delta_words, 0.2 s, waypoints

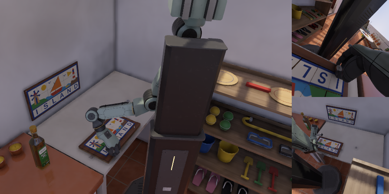R -114 1102 942, 1 100 0, 81 -1 -59, 17, tips 19 38 148, 31 74 150, 8 73 149, -14 49 78. Base. Camera 1145, 5 59 81, 100 -8 0

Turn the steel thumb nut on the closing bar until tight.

R right 1 away 1 cw 16 close 16t503526491i498486495m499488494r500500496 B500500500
